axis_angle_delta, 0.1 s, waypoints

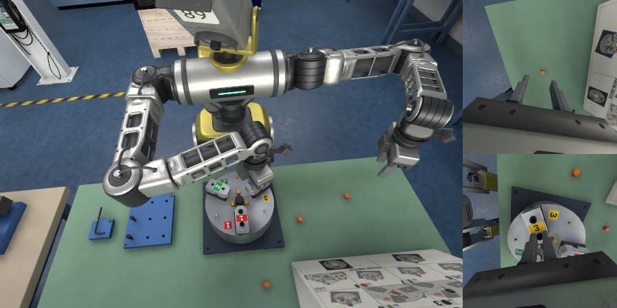R 283 37 146, 0 0 -100, 92 40 0, 12. L 289 400 181, 0 0 -100, 93 -36 0, 42. Base. Camera 610 -21 757, -59 0 -81, 9 99 -6

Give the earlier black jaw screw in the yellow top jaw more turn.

right position: 0.0 0.0 0.1; rotation: 0.00 0.00 -1.00 26.5; gripper: 0.0
left position: 0.0 -0.1 0.0; rotation: -0.25 -0.21 -0.94 0.1
base: 0.0 0.0 0.0
